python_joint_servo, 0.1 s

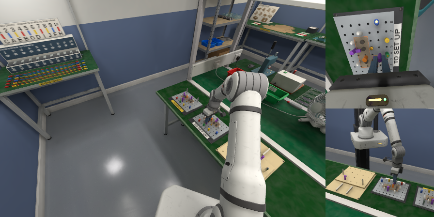R joints -5 54 86 0 41 136, 670 56 814, -1 0 -100, -76 65 0, 11. Torso joints 518. Base. Camera 0 175 1551, 66 22 -72, 31 -95 0
arm.servo_j([-0.093, 0.939, 1.496, -0.004, 0.715, 2.372])
arm.gripper.move(0.011)
torso.move(0.518)
base.move(0.000, 0.000, 0.000)

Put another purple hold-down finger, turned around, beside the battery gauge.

arm.servo_j([-0.093, 0.948, 1.494, -0.004, 0.707, 2.372])
arm.gripper.move(0.000)
